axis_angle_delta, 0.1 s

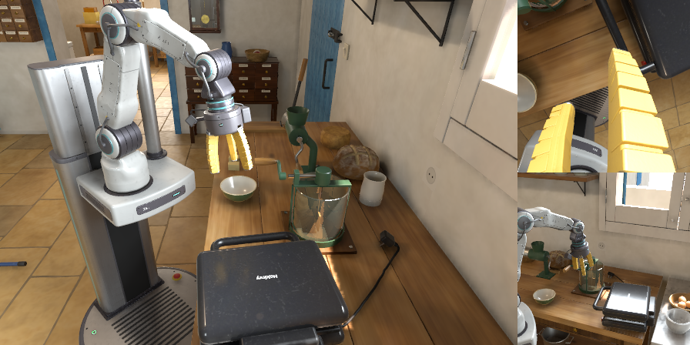R 453 97 271, 18 4 -98, 64 -76 8, 69. Camera 993 -407 672, -58 65 -49, 74 67 2

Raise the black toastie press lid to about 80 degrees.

position: 2.2 -1.6 -4.0; rotation: -0.19 -0.35 0.92 7.6; gripper: 6.9
